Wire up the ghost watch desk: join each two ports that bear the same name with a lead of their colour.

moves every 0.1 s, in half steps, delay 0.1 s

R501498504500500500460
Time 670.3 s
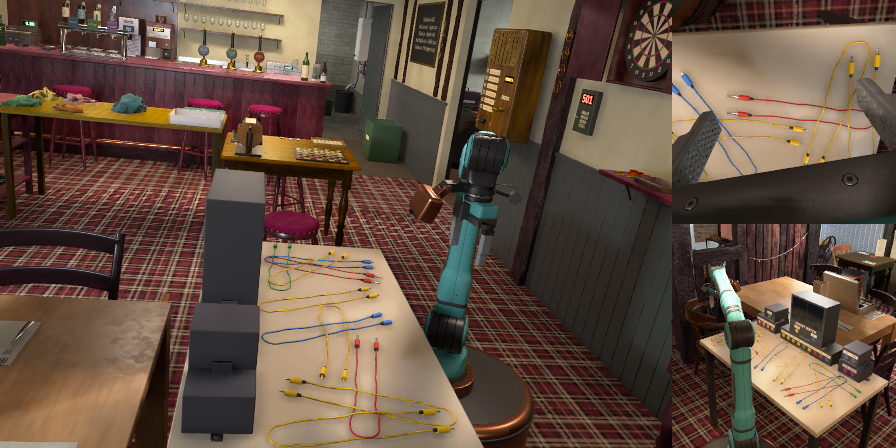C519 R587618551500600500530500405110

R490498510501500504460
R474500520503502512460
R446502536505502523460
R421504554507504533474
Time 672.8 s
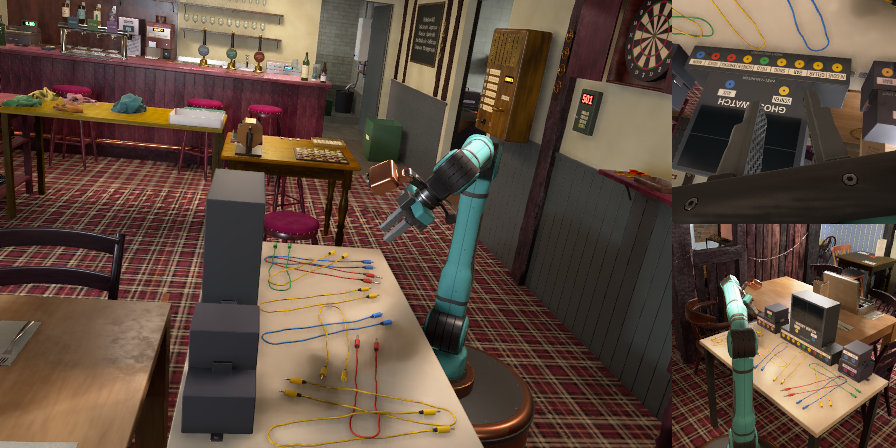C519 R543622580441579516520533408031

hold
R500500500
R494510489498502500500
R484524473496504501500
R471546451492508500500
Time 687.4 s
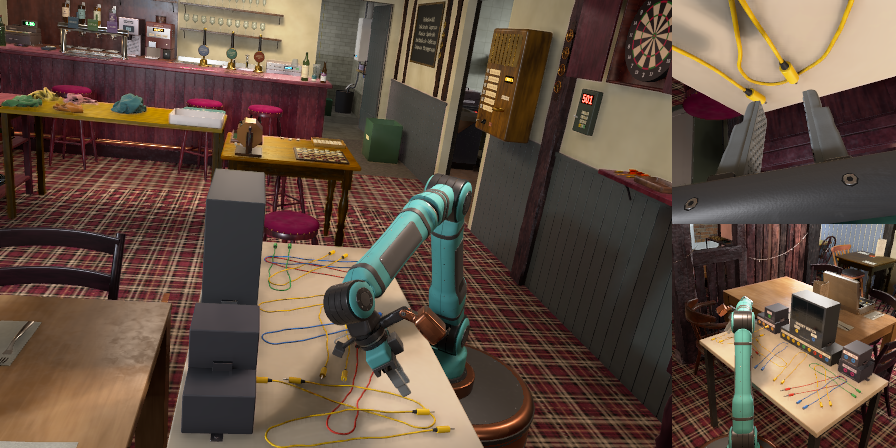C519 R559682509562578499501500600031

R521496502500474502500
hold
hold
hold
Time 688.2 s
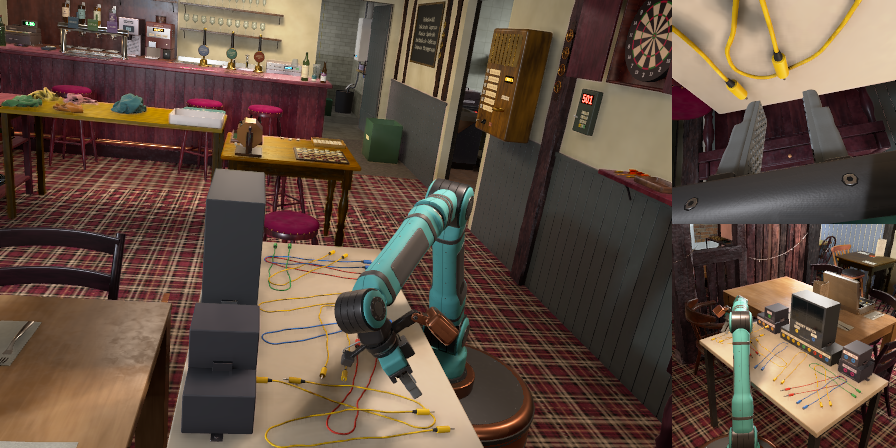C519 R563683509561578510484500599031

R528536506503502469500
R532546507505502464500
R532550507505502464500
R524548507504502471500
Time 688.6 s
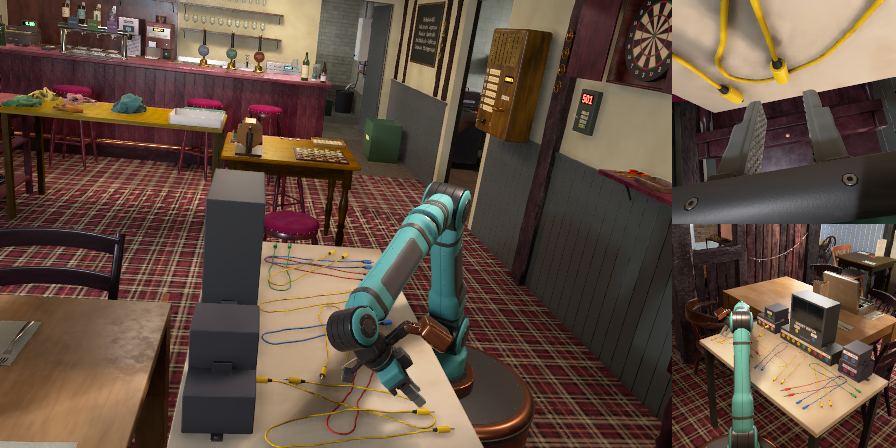C519 R567688510573568511485500599031

R515544505503502477500
R507530505
R503516503
hold
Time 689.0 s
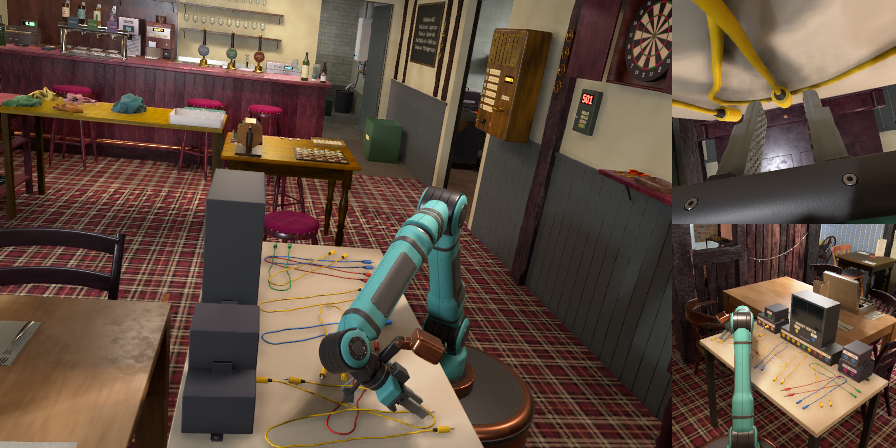C519 R569695510580558512486500599031

hold
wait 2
R500498502500498500469
hold
hold
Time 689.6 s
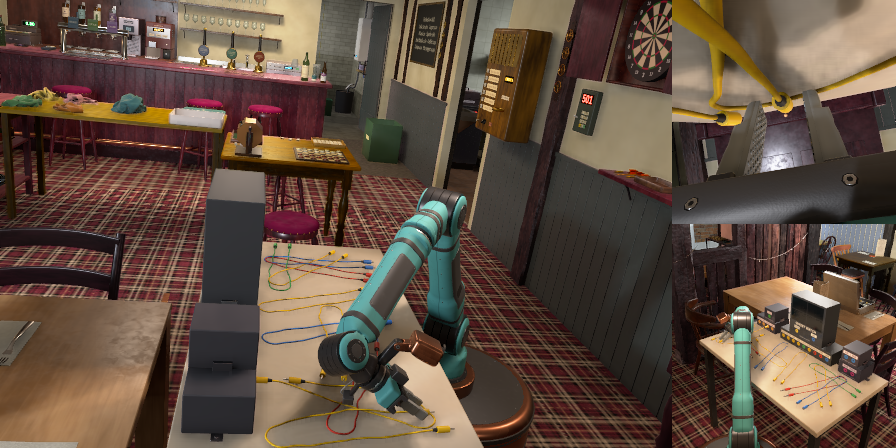C519 R569696510581558512486500599031

R502496502500500500500
hold
hold
hold
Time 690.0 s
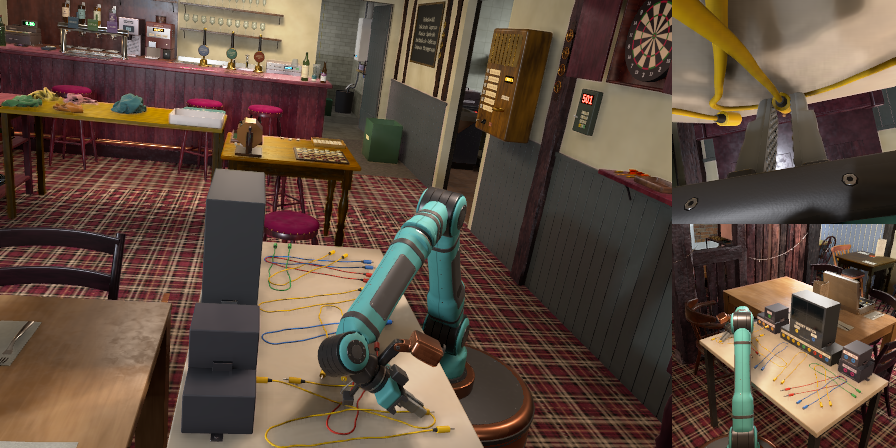C519 R569696510581558512485500599012

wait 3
R498476500500504502500
R494454499499508506500
R485430497499520513500
R476420495497532517500
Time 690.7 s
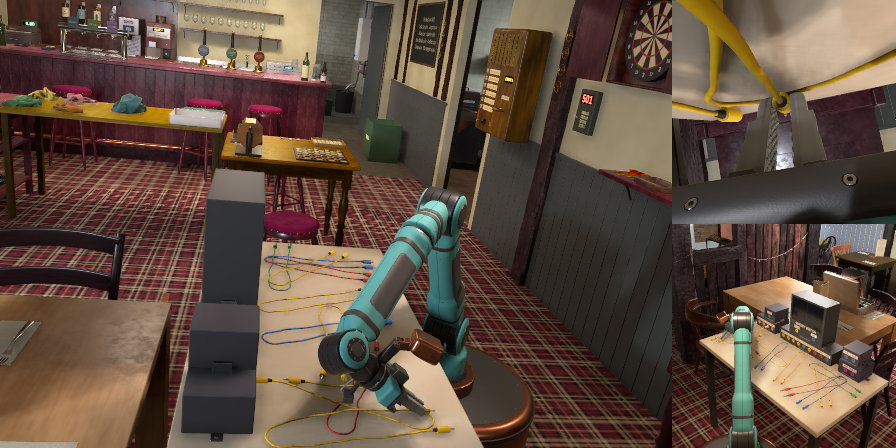C519 R569694510580558511486500599012

R468428493497542517500
R463444490499548515500
R459464488500552510500
R456480487501554506500
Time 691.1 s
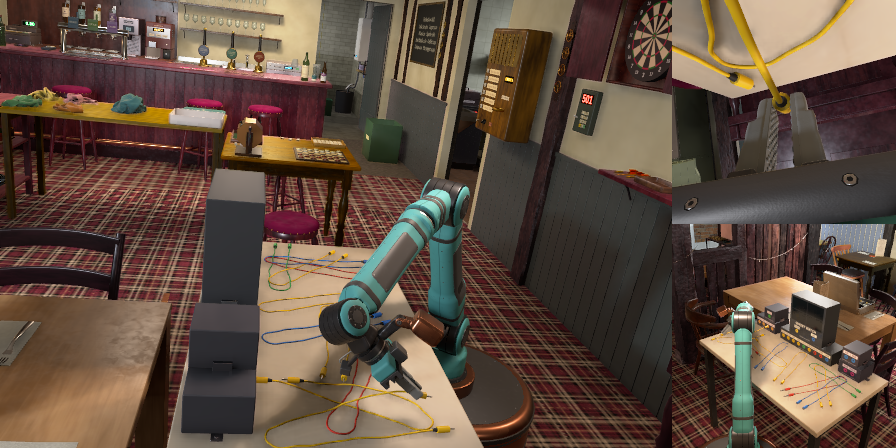C519 R565683509576565497504500600012

R454488487500556502500
R454494487498556502500
R454496487498556500500
R454496487498556502500
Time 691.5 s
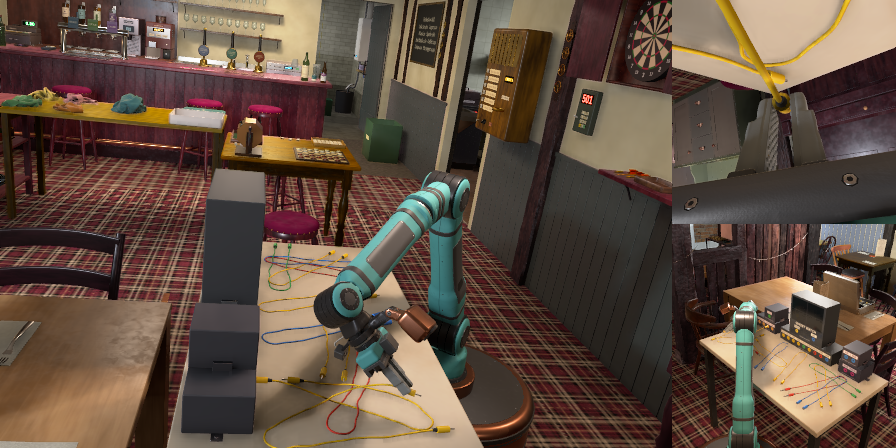C519 R558681506571567477532499595012

R454496487500556500500
R454496487500556500500
R453496490500556500500
R453496490498556502500
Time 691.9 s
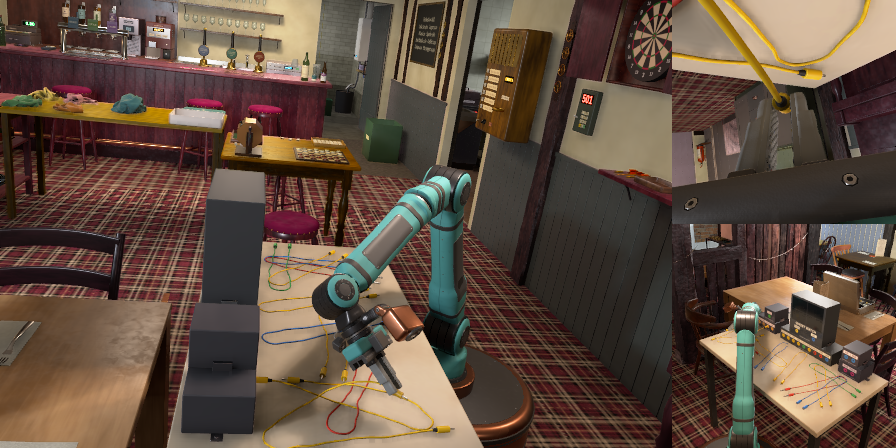C519 R551681504561567458558499582012

R453496490498556502500
R452496488498556502500
R452498488500556500500
R452496488500556500500
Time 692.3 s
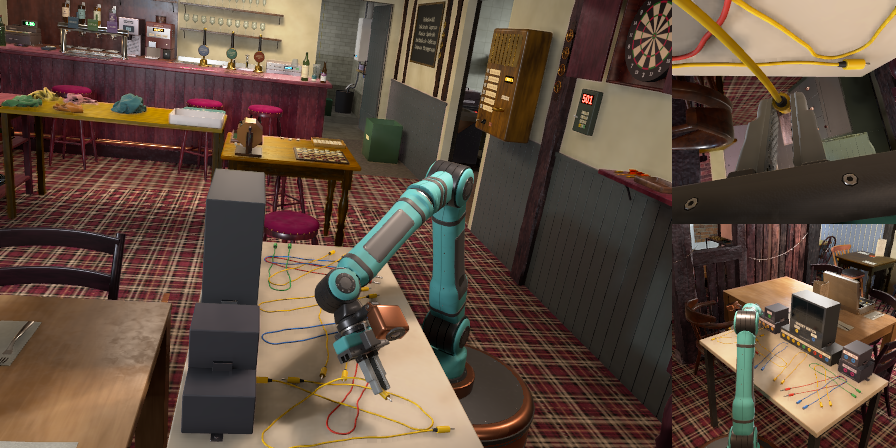C519 R544681502546567442579499562012

R453496490498556502500
R453496490498556502500
R453496490498556502500
R453496490500556502500
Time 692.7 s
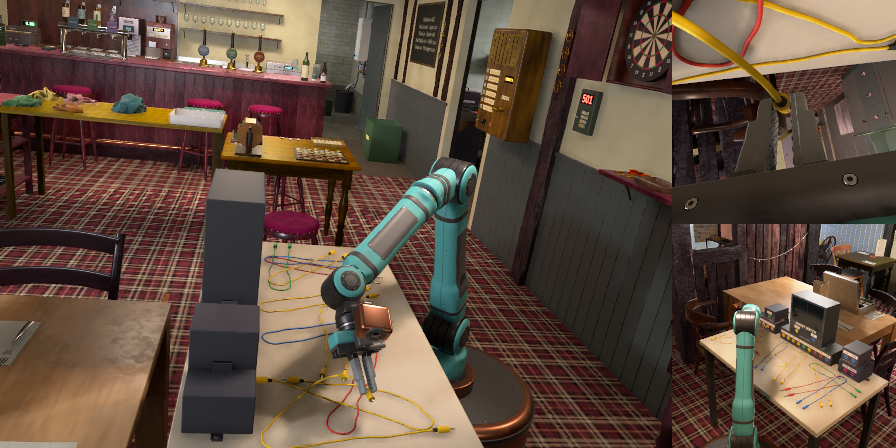C519 R536681500528567431593499537012

R453496490500556500500
R453496490500556500500
R453496490498556500500
R453496490498554502500
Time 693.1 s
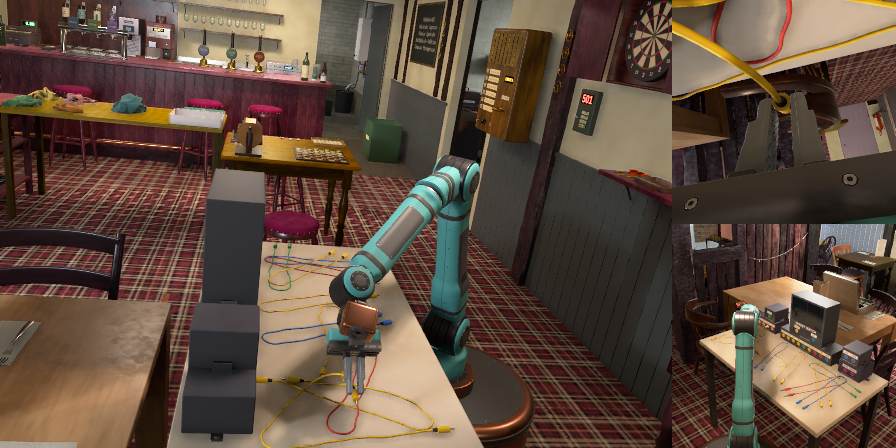C519 R529681498507567426600499509012

R453496492500554502500
R453496492500554502500
R453494492500554502500
R455494491498554502500
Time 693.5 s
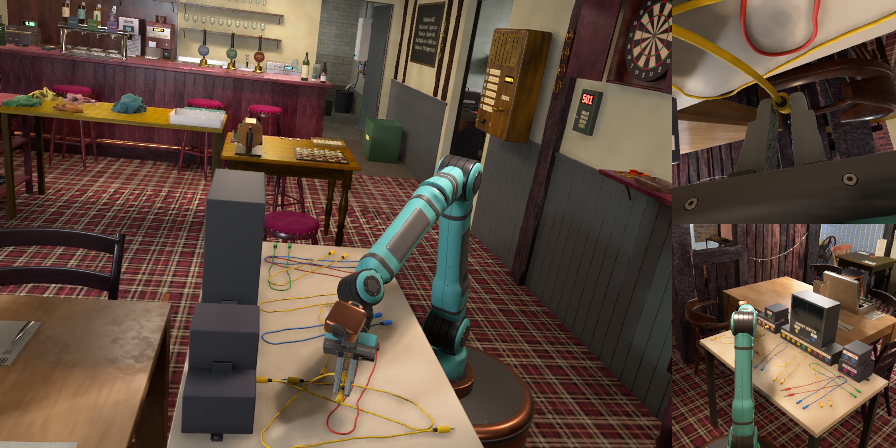C519 R522682497486567427598499481012

R457494491498552502500
R459496490498550500500
R458496493498550500500
R457496491500550500500
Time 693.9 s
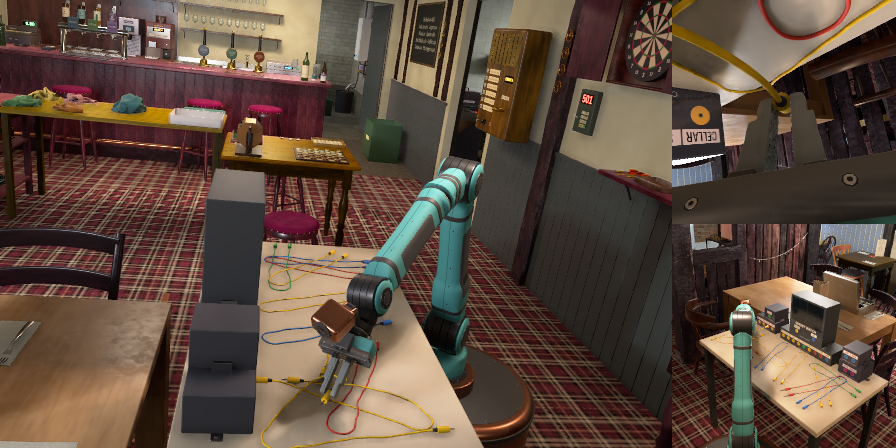C519 R515682495467567434589500455012

R456494493500552502500
R453494492500554502500
R452492494498556502500
R451494492498558502500
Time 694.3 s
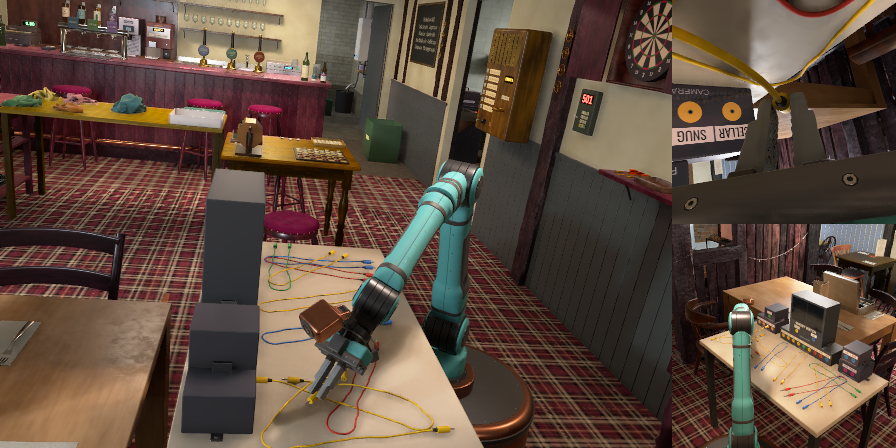C519 R510682494454568443577500437012

R451494492498558502500
R452494494498558502500
R454496494499556504500
R454496494497554507500
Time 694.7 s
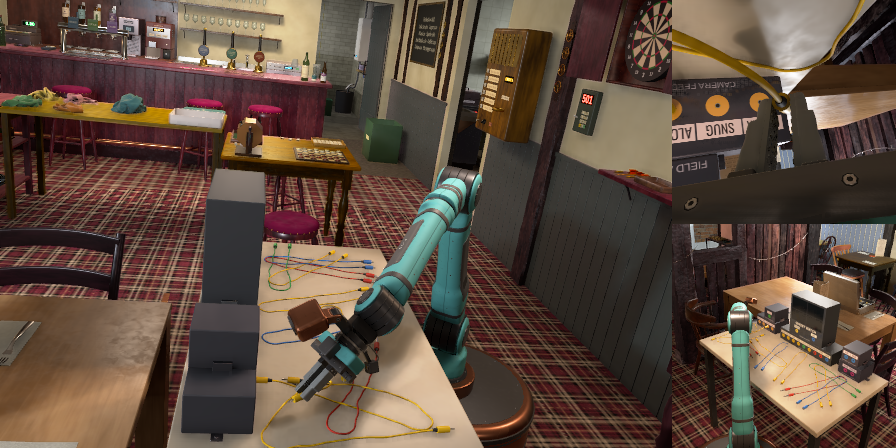C519 R501682492437567461553500415012

R456504493496552511500
R456512495496550517500
R460524496496542519500
R469536497496530517500
